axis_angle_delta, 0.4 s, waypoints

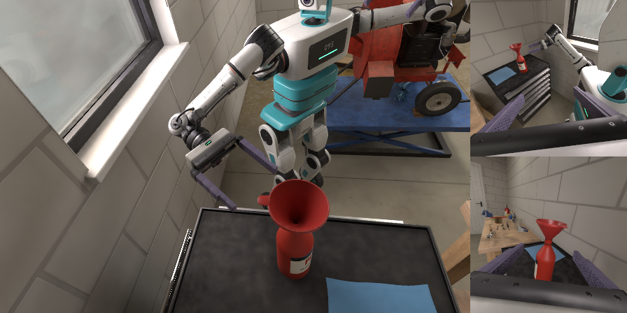R 474 -614 256, 96 17 -21, 17 -99 0, 128. L 304 59 417, -1 -83 -56, -100 -4 9, 128. Camera 786 -796 736, -62 31 -72, 56 81 -14

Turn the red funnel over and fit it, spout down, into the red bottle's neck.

done
